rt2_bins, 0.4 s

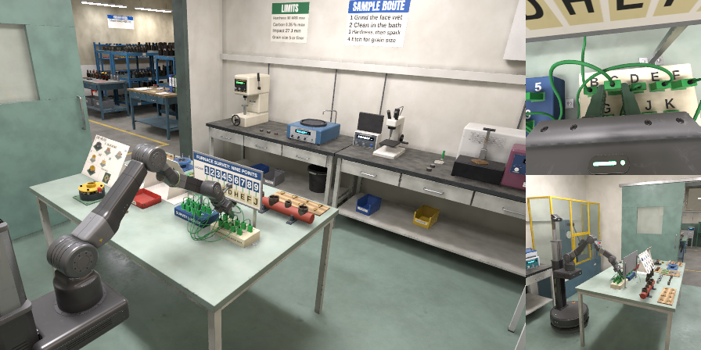R 831 3 107, 57 1 -82, 1 -100 0, 24. Base. Camera -324 -1086 948, 74 57 -36, 62 -78 4

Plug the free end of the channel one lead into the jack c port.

0 128 128 124 128 128 128 255 128 128 128
